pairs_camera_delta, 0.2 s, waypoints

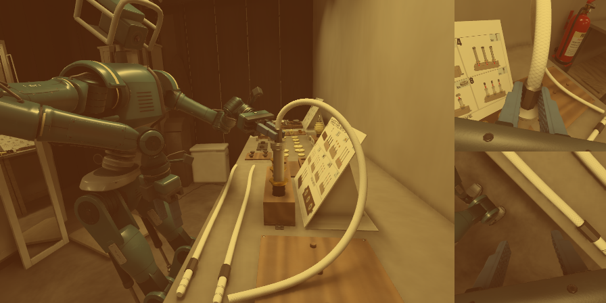R -144 169 666, 17 93 34, 73 11 -68, 55. L 146 -50 769, 58 48 -66, -80 20 -57, 22. Base. Camera 388, -7 -97 -23

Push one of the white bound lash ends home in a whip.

R: position x=+0 y=+0 z=+0 | L: position x=+2 y=+2 z=+0 rotation rx=+0.3 ry=+0.1 rz=-0.7 grip=+26 | base forward=+0 left=+0 turn_left=+0.0
